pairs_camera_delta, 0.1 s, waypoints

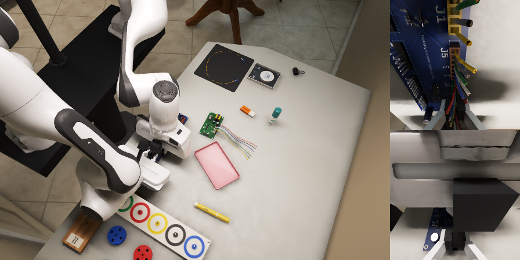R -150 86 892, 44 -48 76, 87 45 -21, 7. L -117 67 917, -13 62 77, 87 45 -21, 7. Camera 859, 4 -49 -87

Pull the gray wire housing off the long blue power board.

R: position x=+0 y=+1 z=+7 rotation rx=-0.2 ry=+0.0 rz=+0.3 grip=-7 | L: position x=-2 y=+0 z=-4 rotation rx=+3.0 ry=+1.4 rz=-0.5 grip=-7
